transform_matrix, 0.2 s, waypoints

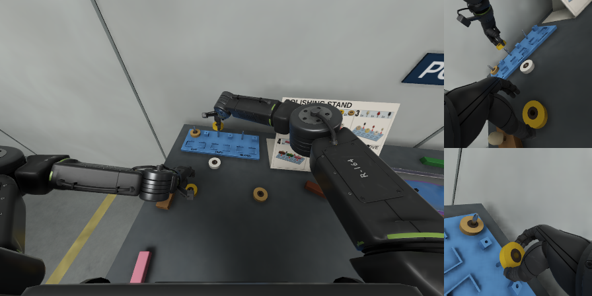R 696 19 98, 3 3 -100, 99 15 3, 45, tips 14 11 104, 20 69 105, 5 69 105, -9 36 47, -18 35 43. L 400 127 58, 0 0 -100, -98 20 0, 68, tips 13 1 105, 20 -80 105, 5 -80 105, -8 -34 55, -18 -32 50. Base. Head 0 48. Camera 134 2 559, 67 0 -75, 0 -100 0
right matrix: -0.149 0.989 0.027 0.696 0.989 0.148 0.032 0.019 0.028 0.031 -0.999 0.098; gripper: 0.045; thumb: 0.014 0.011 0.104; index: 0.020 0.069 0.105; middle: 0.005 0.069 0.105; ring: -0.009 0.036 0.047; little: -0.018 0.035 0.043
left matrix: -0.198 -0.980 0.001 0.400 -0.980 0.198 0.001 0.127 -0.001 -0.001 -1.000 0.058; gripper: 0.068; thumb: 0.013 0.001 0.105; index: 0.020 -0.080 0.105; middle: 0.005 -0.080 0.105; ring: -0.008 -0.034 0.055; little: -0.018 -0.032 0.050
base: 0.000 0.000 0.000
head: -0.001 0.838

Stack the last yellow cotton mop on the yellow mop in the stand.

right matrix: -0.149 0.988 0.036 0.699 0.988 0.148 0.032 0.020 0.026 0.040 -0.999 0.095; gripper: 0.030; thumb: 0.015 0.023 0.103; index: 0.020 0.063 0.105; middle: 0.005 0.064 0.104; little: -0.018 0.035 0.042
left matrix: -0.198 -0.980 -0.001 0.399 -0.980 0.198 0.000 0.127 0.000 0.000 -1.000 0.053; thumb: 0.013 0.002 0.105; middle: 0.005 -0.079 0.105; little: -0.017 -0.032 0.049
